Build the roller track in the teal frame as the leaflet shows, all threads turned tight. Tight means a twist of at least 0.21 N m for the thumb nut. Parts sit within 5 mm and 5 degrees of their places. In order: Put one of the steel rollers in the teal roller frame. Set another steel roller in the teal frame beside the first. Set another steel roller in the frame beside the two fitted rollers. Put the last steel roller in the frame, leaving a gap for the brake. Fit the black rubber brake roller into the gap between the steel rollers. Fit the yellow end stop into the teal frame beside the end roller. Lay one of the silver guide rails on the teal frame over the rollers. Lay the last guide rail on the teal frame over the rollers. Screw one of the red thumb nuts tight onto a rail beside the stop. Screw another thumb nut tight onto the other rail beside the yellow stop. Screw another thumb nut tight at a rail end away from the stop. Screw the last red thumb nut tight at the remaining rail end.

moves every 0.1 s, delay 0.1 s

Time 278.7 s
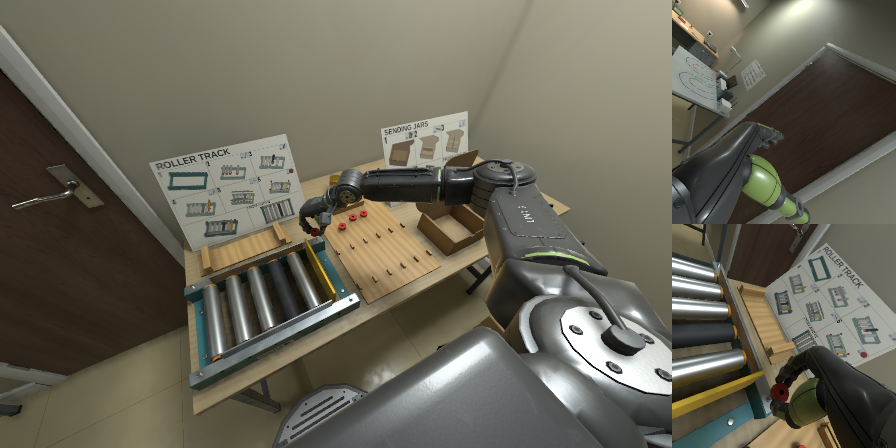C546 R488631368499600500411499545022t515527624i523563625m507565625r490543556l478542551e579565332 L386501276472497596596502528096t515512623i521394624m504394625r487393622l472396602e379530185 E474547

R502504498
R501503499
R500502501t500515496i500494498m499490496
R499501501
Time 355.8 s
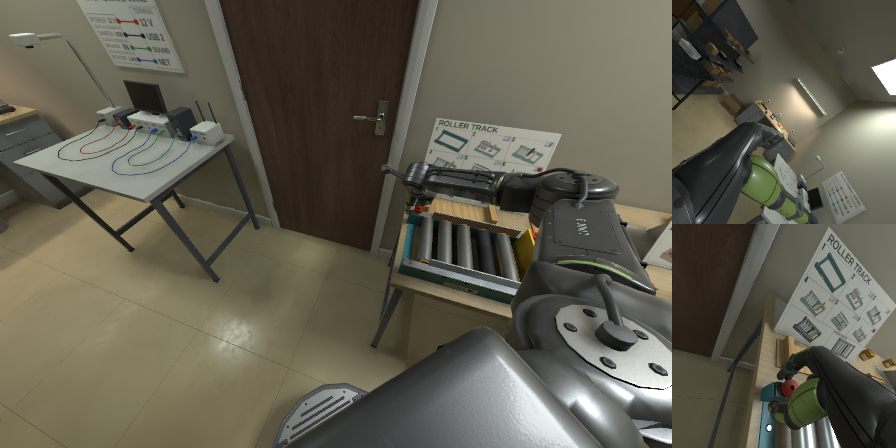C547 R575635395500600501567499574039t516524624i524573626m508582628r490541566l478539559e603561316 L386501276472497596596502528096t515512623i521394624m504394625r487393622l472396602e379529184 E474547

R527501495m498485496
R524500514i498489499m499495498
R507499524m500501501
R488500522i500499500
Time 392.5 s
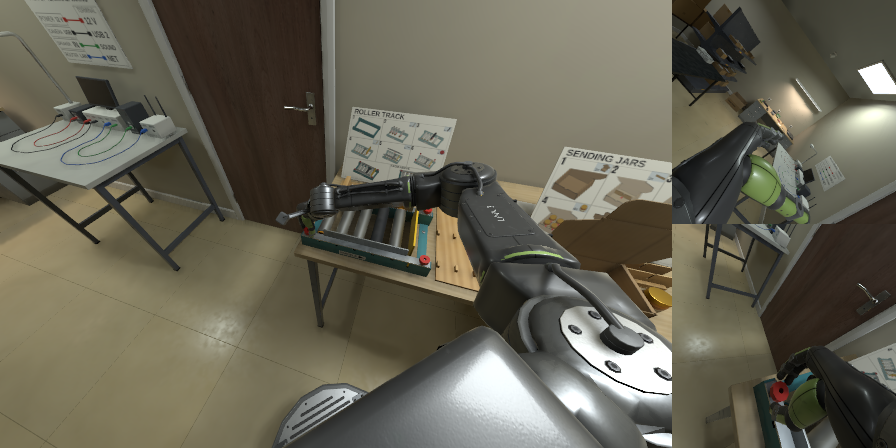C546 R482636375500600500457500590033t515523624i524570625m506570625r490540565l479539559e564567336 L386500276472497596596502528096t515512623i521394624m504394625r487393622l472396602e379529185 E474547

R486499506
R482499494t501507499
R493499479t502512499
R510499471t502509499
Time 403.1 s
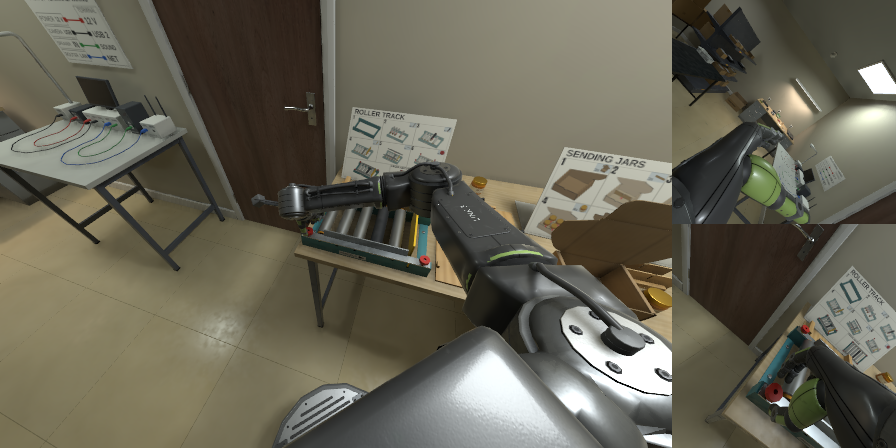C546 R482629374500600501523499597038t516520624i524574625m507573625r490541564l478540558e551566337 L386501276472497596596502528096t515512623i521394624m504394625r487393622l472396602e380529185 E474547

R506465474506500504500
R507466464510500506500l500499501e516488501
R509470458511500507500l500499501e512492500
R509472457511500507500e507494500
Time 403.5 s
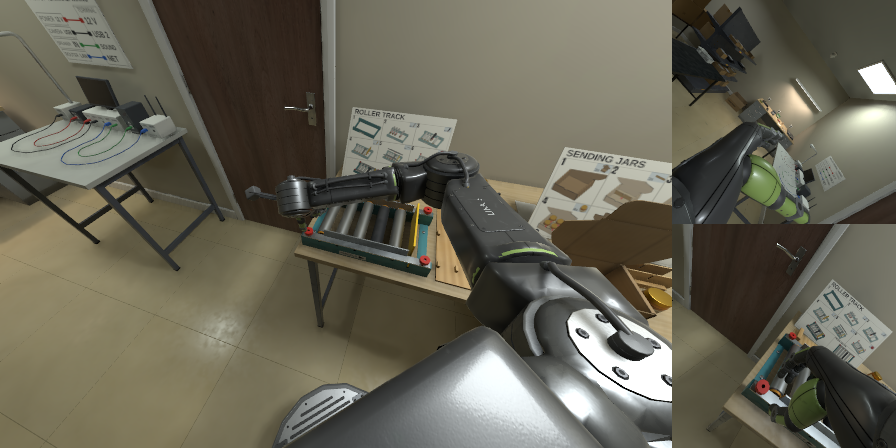C546 R484615363493599512523490597038t515520624i524574625m507573625r490540566l478539559e557561338 L386500276472497596596502528096t515512623i521394624m504394625r487393622l472396602e379529185 E474547

R508473460510500507500e501495500
R507477465509500506500e497493501
R506481471507500505500e494485502
R505486478505500503500e492482502
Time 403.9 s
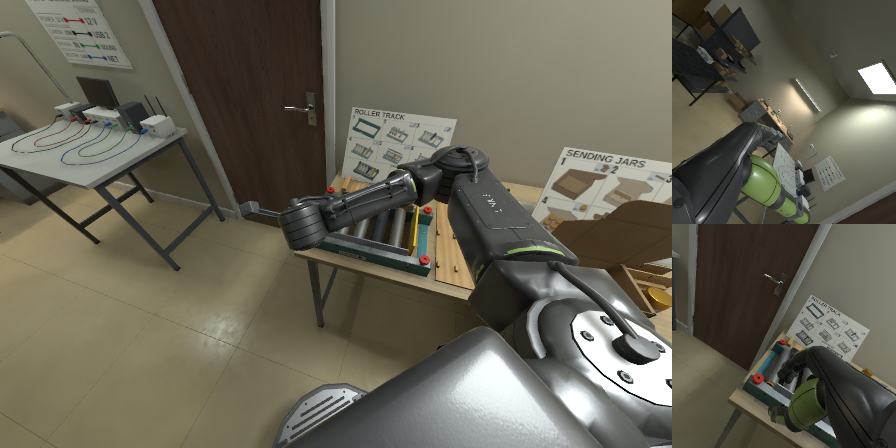C546 R486604347484595527525477594038t515520624i524574625m507573625r490540566l478539560e557557338 L386500276472497596596502528096t515512623i521394624m504394625r487393622l472396602e379529186 E474547

R504490484504500502500e490483501
R502494491e494488501
hold
hold
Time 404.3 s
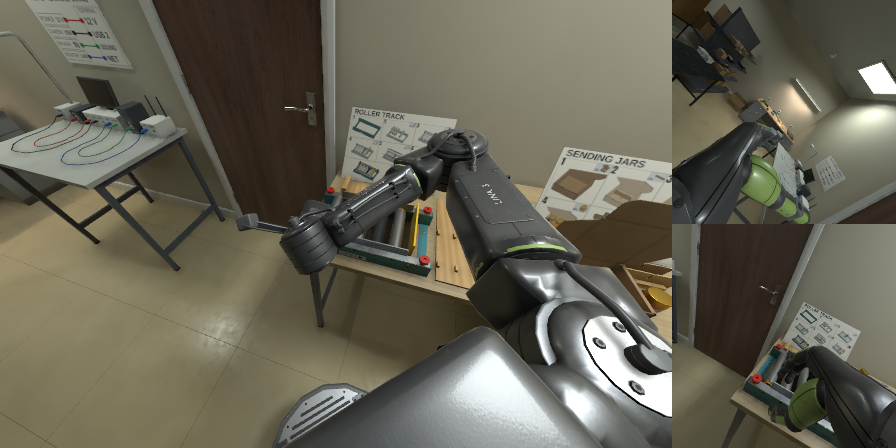C546 R487601342482593532525473593038t515520624i524574625m507573625r490540566l478539560e555553339 L386501276472497596596502528096t515512623i521394624m504394625r487393622l472396602e379529186 E474547

R502500500
hold
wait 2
R502500500
hold
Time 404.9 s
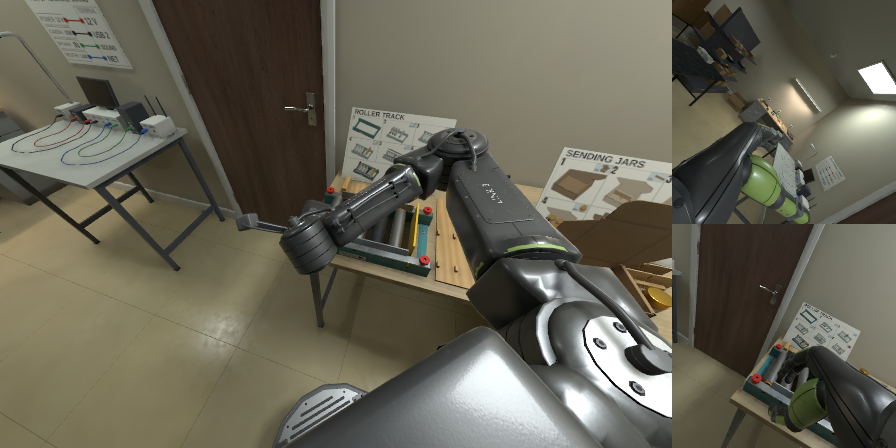C546 R487601342482593532525473593038t515520624i524574625m507573625r490540566l478539560e555553339 L386501276472497596596502528096t515512623i521394624m504394625r487393622l472396602e379529186 E474547

hold
hold
hold
hold
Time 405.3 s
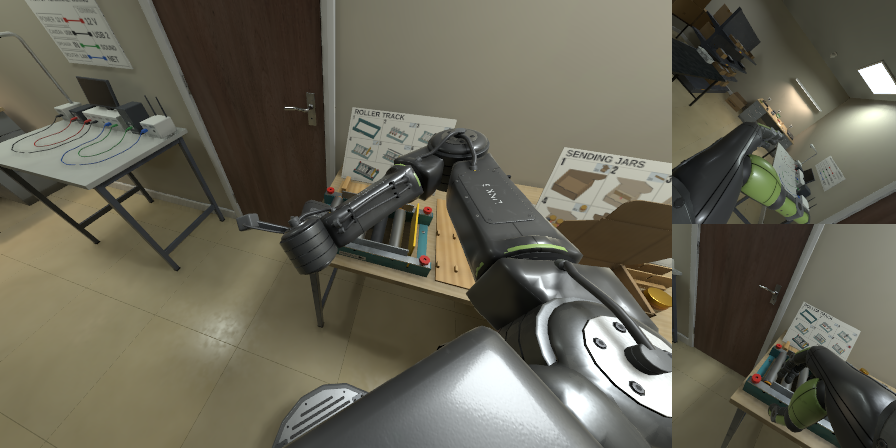C546 R487601342482593531525473593038t515520624i524574625m507573625r490540566l478539560e555553339 L386501276472497596596502528096t515512623i521394624m504394625r487393622l472396602e379529186 E474547

hold
hold
hold
hold
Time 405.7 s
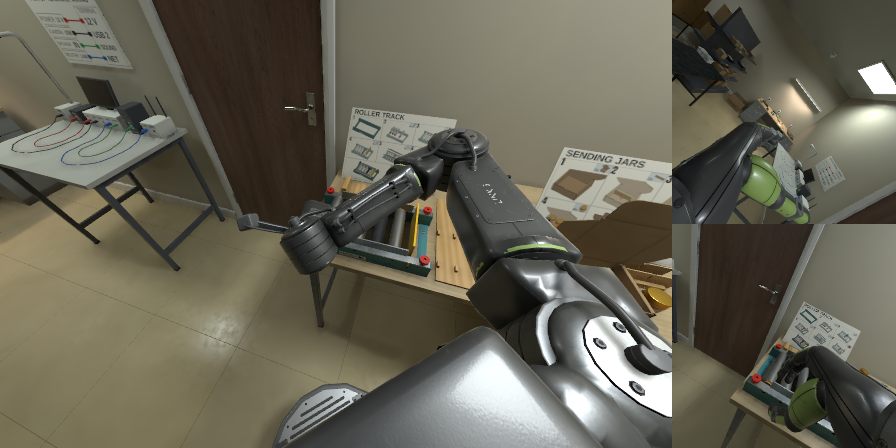C546 R487601342482593532525473593038t515520624i524574625m507573625r490540566l478539560e555553339 L386501276472497596596502528096t515512623i521394624m504394625r487393622l472396602e379529186 E474547

done
